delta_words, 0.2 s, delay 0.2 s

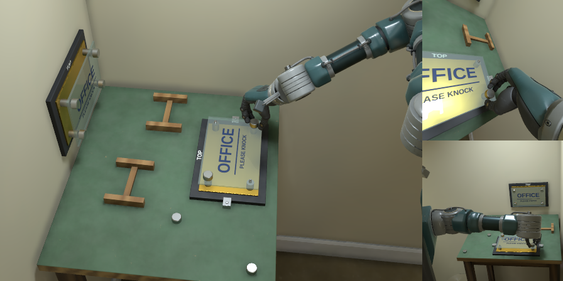R 132 1010 1013, 1 100 0, -66 1 75, 26, tips 15 26 124, 24 67 126, 6 68 126, -10 41 61, -22 40 55. Base. Camera 1919, 1 73 68, 100 -1 0

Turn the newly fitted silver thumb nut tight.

R up 1 away 1 ccw 32 tipleft 1 close 1t500500500i499500500m500500500r500500503l500500503 B500500500
